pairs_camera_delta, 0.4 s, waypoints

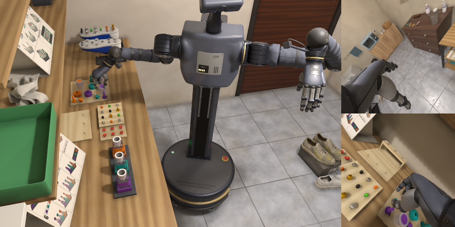R -407 -154 1737, -6 78 63, -87 26 -41, 13, tips 15 27 124, 15 67 126, 6 43 74, -10 40 66, -21 39 60. L 493 -58 1123, -1 74 68, 15 -67 73, 96, tips 15 12 123, 21 -106 124, 4 -106 125, -13 -107 122, -28 -104 102. Base. Camera 1184, 1 -74 -68

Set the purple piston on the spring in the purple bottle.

R: position x=+1 y=-2 z=+53 rotation rx=+2.0 ry=+6.6 rz=+5.7 grip=-1 thumb thumb_x=+0 thumb_y=-1 thumb_z=+0 index index_x=+0 index_y=+0 index_z=+0 middle middle_x=+0 middle_y=+0 middle_z=+0 ring ring_x=+0 ring_y=+0 ring_z=+0 little little_x=+0 little_y=+0 little_z=+0 | L: position x=+0 y=+0 z=+0 | base forward=+0 left=+0 turn_left=+0.0
